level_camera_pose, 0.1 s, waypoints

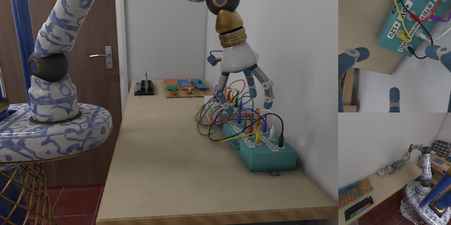R 198 182 643, 32 95 2, 94 -32 8, 90, tips 0 -50 147, 50 29 146, -44 25 146. Base. Camera 1215, 0 31 95, 100 0 0
R550545411532595502594468508090t500500500i500500500m500500500 B500500500

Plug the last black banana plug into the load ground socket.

R538538410535594503593465507103t500491499i502501500m492504500 B500499500
